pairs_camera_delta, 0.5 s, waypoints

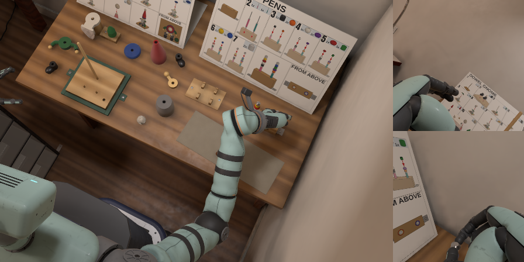R 238 -52 1305, 21 -25 95, 96 25 -14, 3, tips 17 27 90, 15 47 91, 6 37 53. L -513 -127 1254, 94 -32 10, 34 92 -19, 81, tips 13 10 103, 18 -89 104, 3 -89 105. Base. Camera 1368, -1 -29 -96

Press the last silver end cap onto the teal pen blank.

R: position x=+1 y=-2 z=+0 rotation rx=+1.4 ry=-1.4 rz=+0.4 grip=-3 thumb thumb_x=+1 thumb_y=+20 thumb_z=-11 index index_x=+4 index_y=-18 index_z=-13 middle middle_x=+0 middle_y=+0 middle_z=+0 | L: position x=+2 y=-1 z=+0 rotation rx=-0.1 ry=-0.1 rz=+0.0 | base forward=+0 left=+0 turn_left=+0.0
